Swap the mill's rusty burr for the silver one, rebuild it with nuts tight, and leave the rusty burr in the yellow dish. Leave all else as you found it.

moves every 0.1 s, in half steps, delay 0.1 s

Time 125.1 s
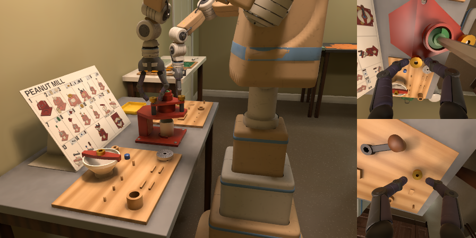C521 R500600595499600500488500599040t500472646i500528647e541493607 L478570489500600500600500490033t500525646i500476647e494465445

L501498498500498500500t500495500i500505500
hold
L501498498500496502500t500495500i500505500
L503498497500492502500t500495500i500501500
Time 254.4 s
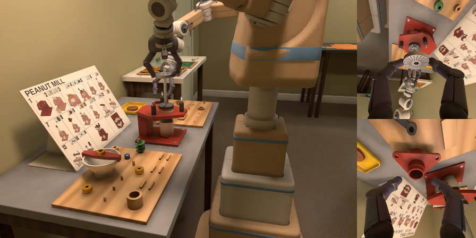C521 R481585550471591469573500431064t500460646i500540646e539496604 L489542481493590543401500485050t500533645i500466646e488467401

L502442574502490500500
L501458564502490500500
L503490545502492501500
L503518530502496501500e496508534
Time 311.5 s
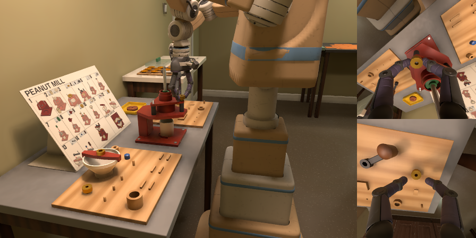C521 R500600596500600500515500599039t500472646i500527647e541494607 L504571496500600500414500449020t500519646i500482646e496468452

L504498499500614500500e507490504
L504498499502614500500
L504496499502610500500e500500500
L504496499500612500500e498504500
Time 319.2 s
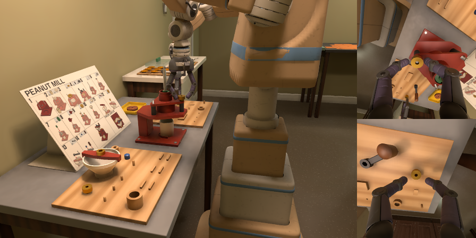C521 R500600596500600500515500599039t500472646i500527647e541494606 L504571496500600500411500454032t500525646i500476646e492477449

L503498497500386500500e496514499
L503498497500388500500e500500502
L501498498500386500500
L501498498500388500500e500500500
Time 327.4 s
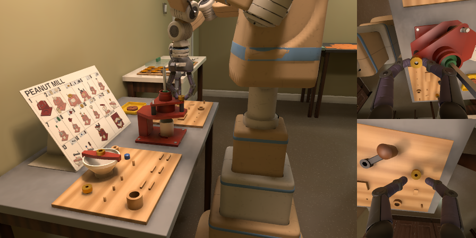C521 R500600596500600500515500599039t500472646i500527647e541494607 L504571496500600500418500558019t500518645i500482646e498467453

L505496497500586502500
L503496497500562500500
L503496497500534500500
hold
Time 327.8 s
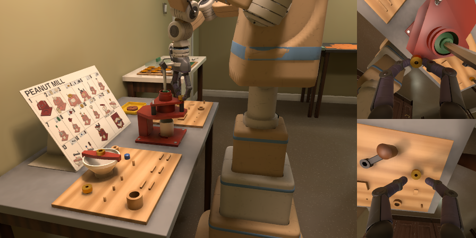C521 R500600596500600500515500599039t500472646i500527647e541494607 L504571496500600500445500583019t500518645i500482646e498466453

hold
L503496495500528500500e493512496
L503496495500552500500
L503496497500540500500
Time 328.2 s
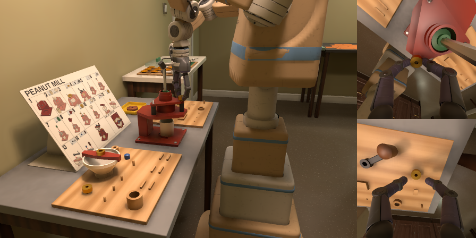C521 R500600596500600500515500599039t500472646i500527647e541494607 L504571496500600500464500593020t500519645i500482646e497467452

L503496497500516500500
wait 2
Lt500477490i500532484
Lt500492497i500512496
Lt500501500i500499500
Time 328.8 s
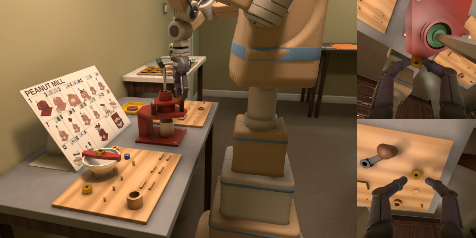C521 R500600596500600500515500599039t500472646i500527647e541494607 L504571496500600500466500594021t500519646i500482646e498467453

Lt500503500i500497500
Lt500504500i500495500
hold
hold
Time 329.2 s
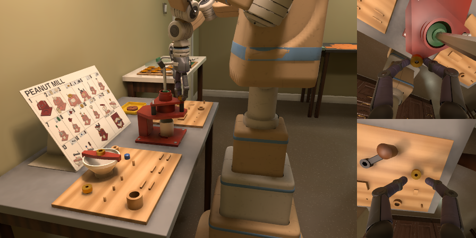C521 R500600596500600500515500599039t500472646i500527647e541494607 L505571496500600500468500595029t500524646i500478646e498467453

Lt500501500i500498500
Lt500501500i500498500
Lt500501500
L503496497t500501500
L503490497t500501500
L501482498
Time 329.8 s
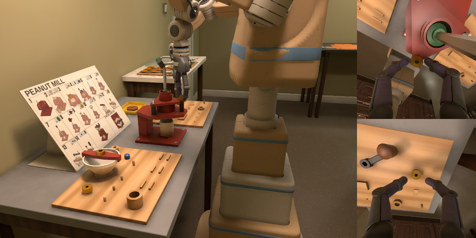C521 R500600596500600500515500599039t500472646i500527647e541494607 L505571496500600500468500595034t500525646i500475646e498466452

L501470498
L501460498
L501464496
L501474498
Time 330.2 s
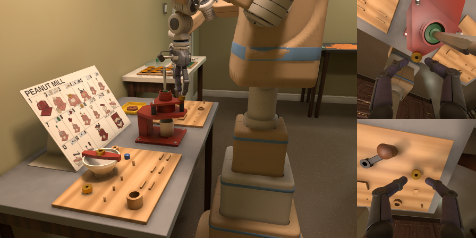C521 R500600596500600500515500599039t500472646i500527647e541494607 L504564496500600500468500595034t500526646i500475646e499462450

L501486498
L501494498
hold
hold
L501486498t500502500i500498500
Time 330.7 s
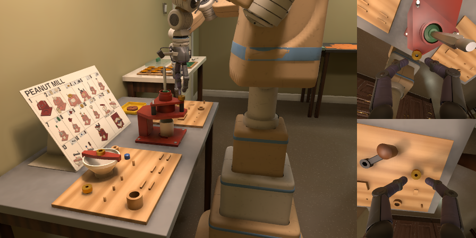C521 R500600596500600500515500599039t500472646i500527647e541494606 L505562496500600500468500595034t500526646i500475646e499461450

L501468498
L501444496
L500426492
L495414487500498500500
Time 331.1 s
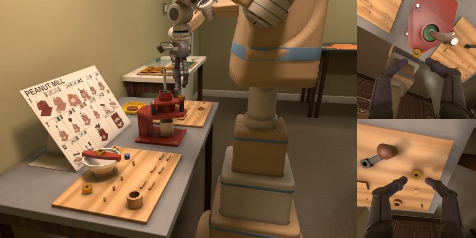C521 R500600596500600500515500599039t500472646i500527647e541494607 L504554496500600500468500595038t500528646i500473646e501454446

L486412479500496500500
L474422461500490500500
L461442442500486500500
L450476430500484498500
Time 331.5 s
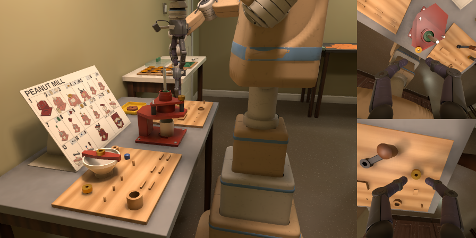C521 R500600596500600500515500599039t500472646i500527647e541494606 L500537490499600501463499593038t500528646i500473646e502445434

L446504425498482499500
L456520439498484500500
L468522454498488500500e485510471
L480520468500492500500e489508482
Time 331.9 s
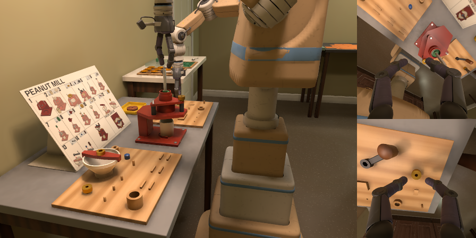C521 R500600596500600500515500599039t500472646i500527647e541494607 L489538476500600500452500588038t500528646i500473646e498447424

L483518471500494502500
L477524465500492502500
L468532454500488500500
L459542440500486500500
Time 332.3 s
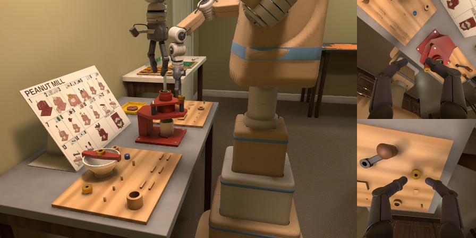C521 R500600596500600500515500599039t500472646i500527647e541494607 L484544469500600500447500585038t500528646i500473646e495450418

L450550430500484500500
L446556425500482500500
L444556423500480502500e475552450
L447554427499480502500e475564448
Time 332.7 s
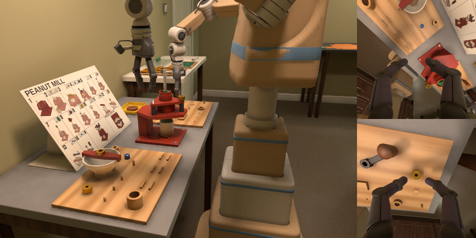C521 R500600596500600500515500599039t500472646i500527647e541494607 L473555455501600501436500577038t500528646i500473646e490459408

L446556425499482502500e477570450
L446554425500482502500e485566454
L444556423500480502500e488564462
L447554427500482502500e492560469
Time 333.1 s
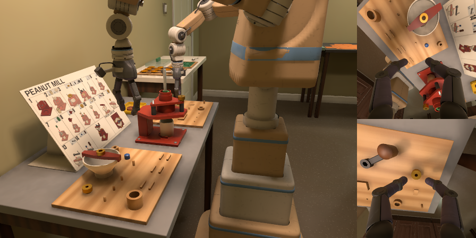C521 R500600596500600500515500599039t500472646i500527647e541494607 L461567439501600501426500567038t500528646i500473646e487473397

L444556425499482502500e493556479
L444556425499482502500e494556485
L445554427500480502500e495556495
L447554429500480502500e495554503
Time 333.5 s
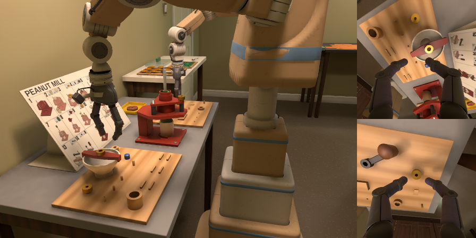C521 R500600596500600500515500599039t500472646i500527647e541494607 L448580423501600500417500556038t500528646i500473646e486485392

L448554430499482502500e490556519
L457562441499486502500e489564530
L468560461500490502500e491564539
L483550482
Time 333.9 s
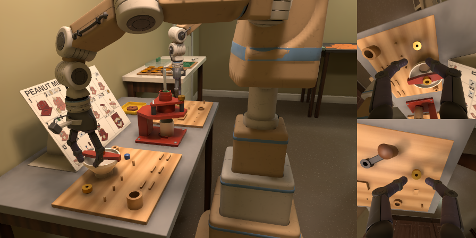C521 R500600596500600500515500599039t500472646i500527647e541494607 L438594409501600500411501546038t500528646i500473646e484498397

L495532495
L502514501
hold
hold
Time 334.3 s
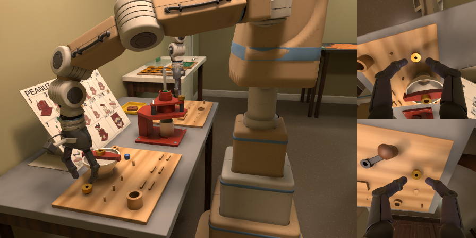C521 R500600596500600500515500599039t500472646i500527647e541494607 L436600407500600500411500545038t500528646i500473646e484502399

hold
hold
hold
L505496503
hold
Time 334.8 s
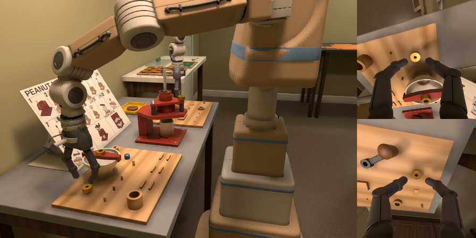C521 R500600596500600500515500599039t500472646i500527647e541494607 L436600408500600500411500545038t500528646i500473646e484502399

hold
hold
L506504499500498500500
L508514500
L508526500
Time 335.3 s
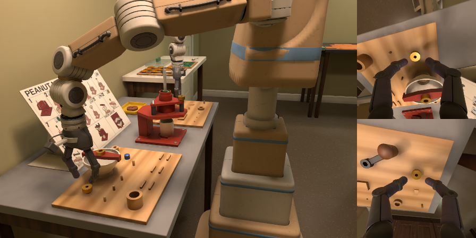C521 R500600596500600500515500599039t500472646i500527647e541494607 L436601408500600500410500544038t500528646i500473646e484503399

L508532500
L506528499
L506518499
L504508501
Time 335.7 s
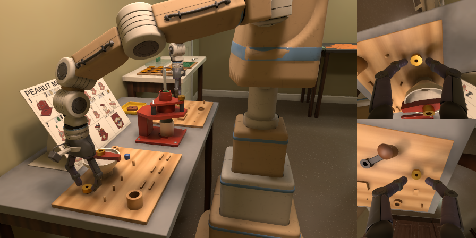C521 R500600596500600500515500599039t500472646i500527647e541494607 L437608408500600500410500544038t500528646i500473646e485508402

hold
hold
hold
Lt500495500i500505500
hold
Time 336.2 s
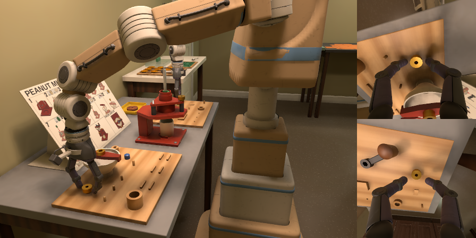C521 R500600596500600500515500599039t500472646i500527647e541494607 L437609408500600500410500544037t500527646i500473646e485508402

hold
Lt500496500i500505500
Lt500496500i500504500
Lt500496500i500504500
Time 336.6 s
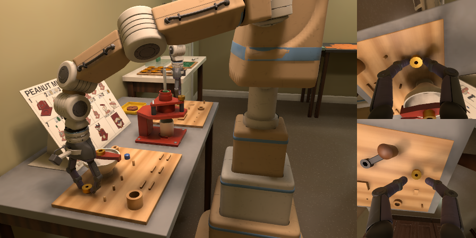C521 R500600596500600500515500599039t500472646i500527647e541494607 L437609408500600500410500544025t500521646i500479646e485508402

Lt500496500i500505500
Lt500498499i500504499
Lt500493497i500511496
Lt500488495i500518492
L504492499i500519492
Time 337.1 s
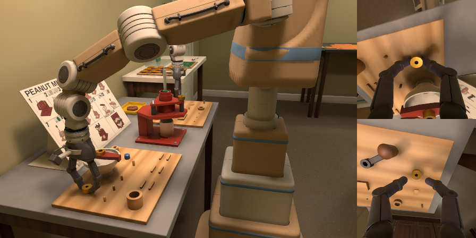C521 R500600596500600500515500599039t500472646i500527647e541494607 L437609408500600500410500544021t500519645i500481646e485508402

L504486499t500487496
L504476499
L504464499
L504460501
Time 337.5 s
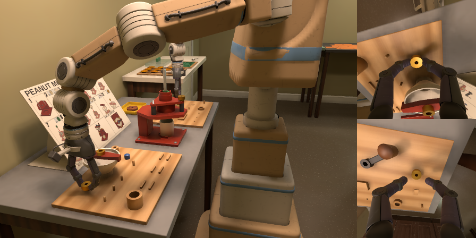C521 R500600596500600500515500599039t500472646i500527647e541494607 L437604408500600500410500544020t500519646i500482646e484505400

L506466499
L506476499
hold
L504496501
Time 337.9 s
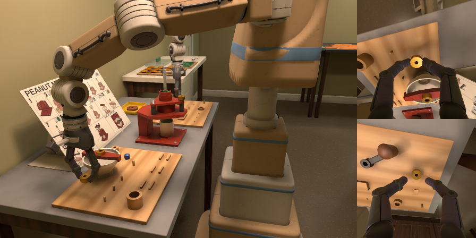C521 R500600596500600500515500599039t500472646i500527647e541494607 L437600407500600500410500544020t500519646i500482646e484501397

hold
hold
L504484501
L505470503
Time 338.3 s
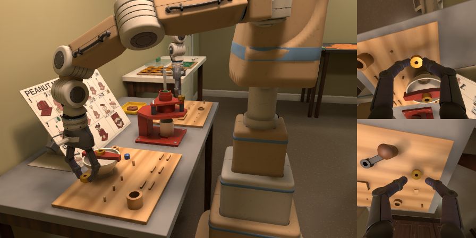C521 R500600596500600500515500599039t500472646i500527647e541494607 L437599408500600500410500544020t500519646i500482646e484500397

L512450514500496500500
L520434530500490500500
L532436554500484500500
L541446574500480500500
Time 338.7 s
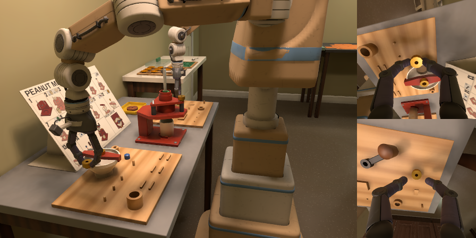C521 R500600596500600500515500599039t500472646i500527647e541494607 L441587414500600500407500538020t500519646i500482646e485492393

L545456584500478500500
L547458589500476500500
L547460589502476500500e493474537
L548460587501476498500e491468546
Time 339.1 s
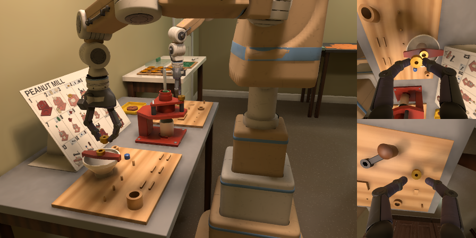C521 R500600596500600500515500599039t500472646i500527647e541494607 L450579433498600500402498522020t500519646i500482646e484488396

L548460587501474498500e492464551
L548458587500474500500e494462561
L548458587500476500500e497462565
L546458587500476500500e499472570
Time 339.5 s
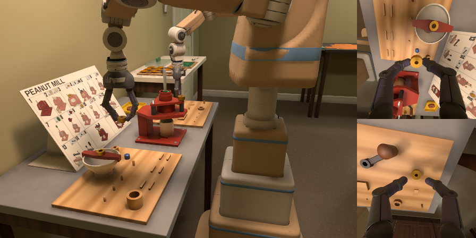C521 R500600596500600500515500599039t500472646i500527647e541494607 L460570452498600500400498504020t500519646i500482646e483479408

L546460587502474500500e504470573
L546462586502474500500e508470576
L546460586502476500500e515466579
L545460584502476500500e519470578
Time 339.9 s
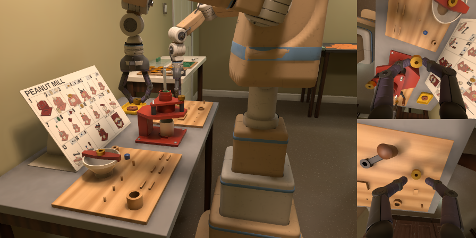C521 R500600596500600500515500599039t500472646i500527647e541494607 L469562471498600500401498485020t500519646i500482646e485472423

L544464580500476500500e521480575
L541474574500478500500e524482574
L529502552502484500500e518498555
L518528533502490500500
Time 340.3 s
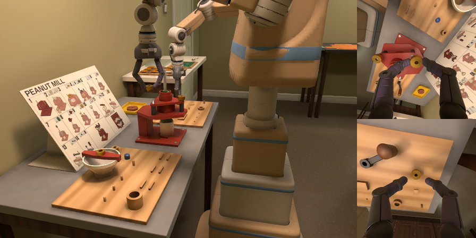C521 R500600596500600500515500599039t500472646i500527647e541494607 L477558487498600499405498470020t500519646i500482646e490468438

L509534512
L504526501
L503516497
Lt500487495i500517494
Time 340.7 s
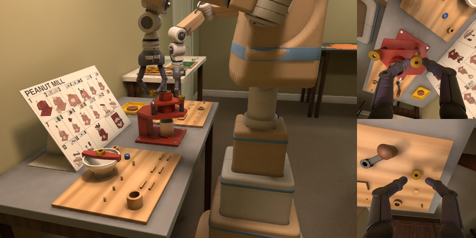C521 R500600596500600500515500599039t500472646i500527647e541494607 L478565489498600500405498468020t500519646i500482646e489473440

hold
hold
hold
hold
L501498494
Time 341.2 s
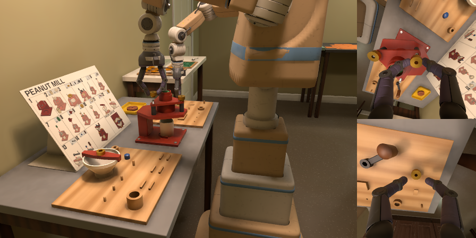C521 R500600596500600500515500599039t500472646i500527647e541494607 L478565489498600500405498468020t500518646i500481646e489473440

hold
hold
hold
L501502496500500498500
L501508496
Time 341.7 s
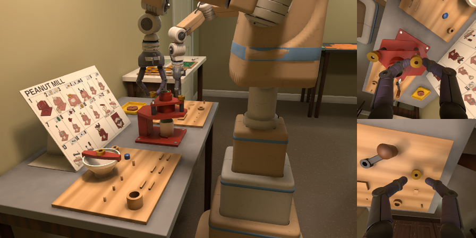C521 R500600596500600500515500599039t500472646i500527647e541494607 L478565489498600500405498468020t500518646i500481646e489473440

L501512496501500498500
L501512498
L501512498
L501512498
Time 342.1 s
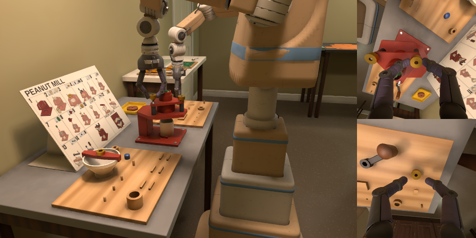C521 R500600596500600500515500599039t500472646i500527647e541494607 L478568489500600500405500468020t500518646i500481646e488475440

L501510498
L503506497
hold
L501500496
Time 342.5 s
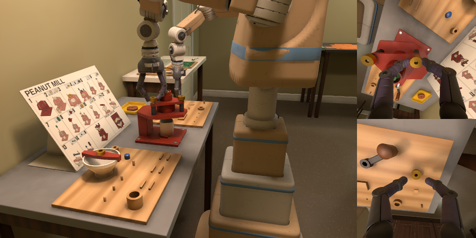C521 R500600596500600500515500599039t500472646i500527647e541494607 L478570489500600500405500468020t500518646i500481646e488476440

hold
hold
L503500495500506500500t500487495i500520493
L503500495500518500500
L501500496500534500500
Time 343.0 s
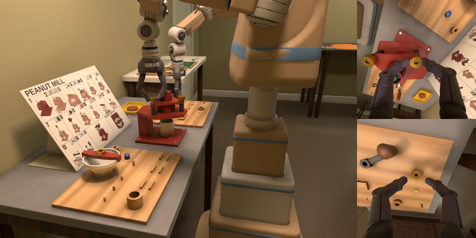C521 R500600596500600500515500599039t500472646i500527647e541494607 L478570489500600500403500474020t500518646i500481646e488476440

L501500496500552500500
L503500495500578500500
L503500495500600500500
L503500495500610502500e514474517
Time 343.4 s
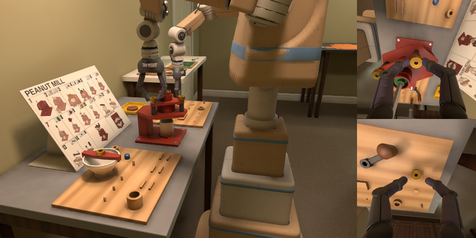C521 R500600596500600500515500599039t500472646i500527647e541494607 L478570489500600500404500527020t500518645i500481646e489473441

L503500495500616502500
L503500495498616500500
L501500496498616500500e507496511
L501500496500614500500e498506500
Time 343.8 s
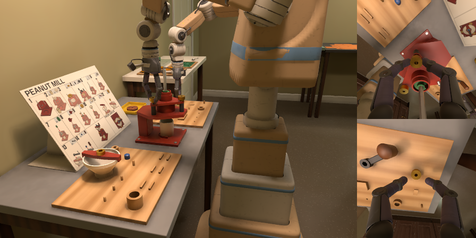C521 R500600596500600500515500599039t500472646i500527647e541494607 L478570489500600500455500590020t500518646i500481646e492469444

L501500494502614500500
L501500496500612500500e501502504
L501500496500612502500e499508502
L501500496500614500500e496510501
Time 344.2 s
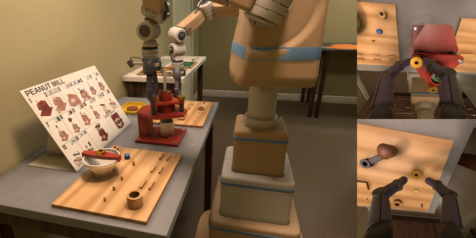C521 R500600596500600500515500599039t500472646i500527647e541494606 L478570489500600500537500593020t500519646i500482646e492469443

L501500496500612500500
L501500496500610500500e500502502
L501500496500610502500
L501500496500604500500
